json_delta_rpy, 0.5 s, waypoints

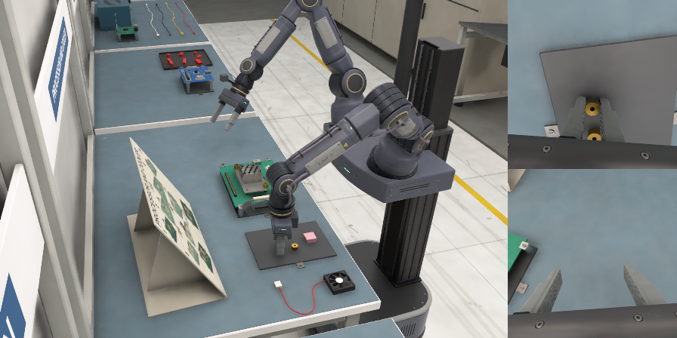R 544 -236 116, 60 22 -77, 34 -94 0, 78. L 550 371 20, 0 0 -100, -27 -96 0, 17. Base. Camera 957 1341 908, -28 -81 -52, -95 32 0

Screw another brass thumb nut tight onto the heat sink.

{"right": {"position": {"x": 0.0, "y": -0.5, "z": -0.2}}, "left": {"position": {"x": -0.1, "y": -15.8, "z": 30.0}, "rotation": {"roll": 0.0, "pitch": 0.0, "yaw": 8.2}, "grip": 0.00}, "base": {"forward": -0.1, "left": 0.1, "turn_left": 0.0}}
